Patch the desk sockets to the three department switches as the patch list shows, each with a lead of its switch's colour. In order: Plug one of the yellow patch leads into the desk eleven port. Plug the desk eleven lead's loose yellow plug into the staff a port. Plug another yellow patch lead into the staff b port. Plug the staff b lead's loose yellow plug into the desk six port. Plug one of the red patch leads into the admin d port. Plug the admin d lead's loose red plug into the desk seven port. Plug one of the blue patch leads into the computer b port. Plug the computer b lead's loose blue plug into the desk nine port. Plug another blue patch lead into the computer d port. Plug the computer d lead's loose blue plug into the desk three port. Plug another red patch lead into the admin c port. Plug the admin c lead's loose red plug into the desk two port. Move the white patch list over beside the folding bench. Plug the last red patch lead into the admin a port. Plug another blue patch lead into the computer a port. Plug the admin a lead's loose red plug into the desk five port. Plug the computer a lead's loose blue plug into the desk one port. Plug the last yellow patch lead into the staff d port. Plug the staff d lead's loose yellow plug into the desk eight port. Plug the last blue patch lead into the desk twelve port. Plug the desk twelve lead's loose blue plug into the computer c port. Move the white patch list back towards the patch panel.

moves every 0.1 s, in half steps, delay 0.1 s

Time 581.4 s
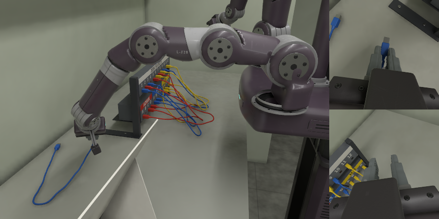C525 R555557595462553576589500545028e592470514 L441627460485572568598500522014e497534414

B443494499
B450495500
B458495500
B469496500
B481498500
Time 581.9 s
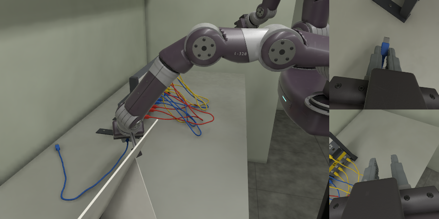C525 R585557590462553576589500545028e621470510 L471627456485572568598500522014e526535410

B492500500
hold
hold
hold
hold
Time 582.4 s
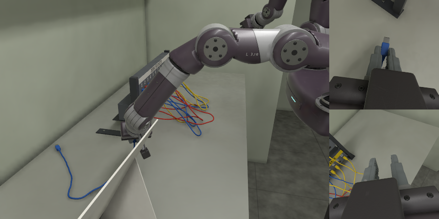C525 R589557590462553576589500545028e626470509 L475628456485572568598500522014e531535409

hold
hold
hold
L503498499
L513498498
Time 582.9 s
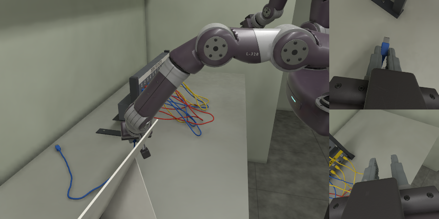C525 R590557590462553576589500545028e627470509 L475627456485572568598500522014e531535409

L527498496500498500500
L549496496500496500500
L573494495498496499500
L591494493498494499500
L601496492499494497500
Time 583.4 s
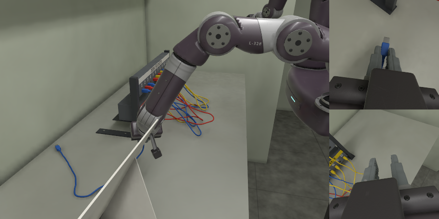C525 R590557590462553576589500545028e627470509 L483627455483572568597501524014e533527409

L605496494499494497500
L605496494501496498500
L606494492501496498500
L604494487499494497500
L601496478
